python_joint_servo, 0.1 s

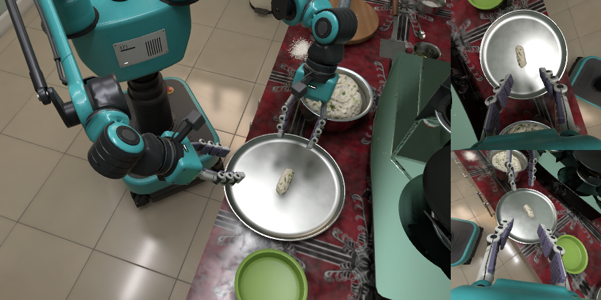R joints 1 57 108 47 90 -91, 744 1 179, 0 73 -68, 100 0 0, 55. L joints 9 44 120 19 79 -63, 712 197 120, 23 -29 -93, -80 -60 -1, 60. Torso joints 121. Camera 1085 -174 812, -49 24 -83, 44 90 0
right.servo_j([0.012, 1.003, 1.887, 0.824, 1.573, -1.584])
right.gripper.move(0.055)
left.servo_j([0.150, 0.760, 2.096, 0.338, 1.383, -1.106])
left.gripper.move(0.060)
torso.move(0.121)

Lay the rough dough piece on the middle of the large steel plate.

right.servo_j([0.012, 1.005, 1.886, 0.823, 1.573, -1.584])
left.servo_j([0.165, 0.698, 2.076, 0.342, 1.390, -1.119])
